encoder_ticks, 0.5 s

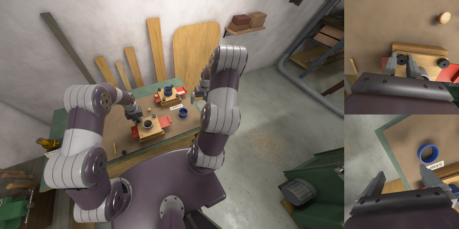R joints 30 24 19 98 0 38 -17, 404 -389 998, 1 0 -100, 23 97 0, 94. L joints -20 28 31 87 0 34 -164, 447 44 939, 0 0 -100, -7 -100 0, 29. Torso joints 753. Base. Camera 7 -27 1615, 50 -20 -84, -37 -93 0
2394,2323,2268,3163,2052,2483,1849,94,1815,2372,2396,3034,2048,2435,185,29,753,0,0,2048

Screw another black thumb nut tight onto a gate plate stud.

2394,2323,2268,3163,2052,2483,1849,94,1818,2370,2397,3037,2053,2432,843,35,753,0,0,2048
